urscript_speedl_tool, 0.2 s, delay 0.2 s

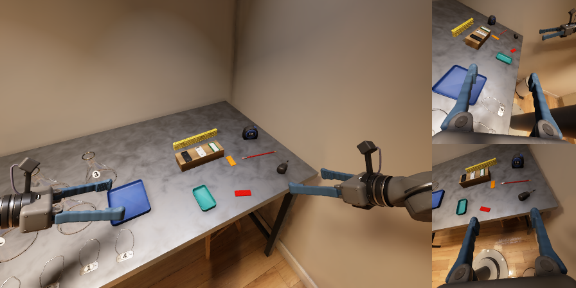R 275 436 369, -42 61 67, 88 9 47, 124. L -262 413 293, 76 44 48, 61 -21 -77, 124. Camera 588, 0 63 78, 100 0 0

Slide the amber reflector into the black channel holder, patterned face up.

speedl(in_tool([0.121, -0.054, 0.197, -0.07, -0.16, -0.01]), a=5) # right
rq_move(159) # right
speedl(in_tool([0.000, 0.000, 0.000, 0.00, 0.00, 0.00]), a=5) # left
rq_move(0) # left
